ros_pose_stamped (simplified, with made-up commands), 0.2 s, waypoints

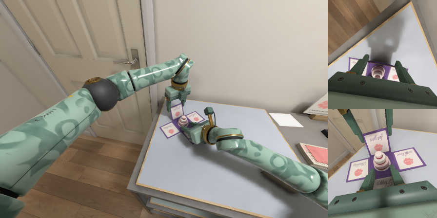R 556 -23 34, 62 55 -56, 66 -75 0, 41. L 635 48 77, 4 4 -100, 67 -74 0, 74. Base. Camera 207 17 447, 72 16 -67, 21 -98 0
right_pose: {position: {x: 0.5558, y: -0.0225, z: 0.0342}, orientation: {x: -0.826, y: -0.314, z: -0.438, w: 0.164}}
right_gripper: {position: 0.0415}
left_pose: {position: {x: 0.6351, y: 0.0477, z: 0.0773}, orientation: {x: -0.933, y: -0.359, z: -0.027, w: 0.009}}
left_gripper: {position: 0.0737}
base: {forward: 0.0000, left: 0.0000, turn_left: 0.000}

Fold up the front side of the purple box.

right_pose: {position: {x: 0.5562, y: -0.0229, z: 0.0291}, orientation: {x: -0.830, y: -0.308, z: -0.436, w: 0.161}}
left_pose: {position: {x: 0.6247, y: 0.0380, z: 0.0802}, orientation: {x: -0.934, y: -0.357, z: -0.022, w: 0.004}}
left_gripper: {position: 0.0698}
base: {forward: 0.0001, left: 0.0001, turn_left: 0.001}
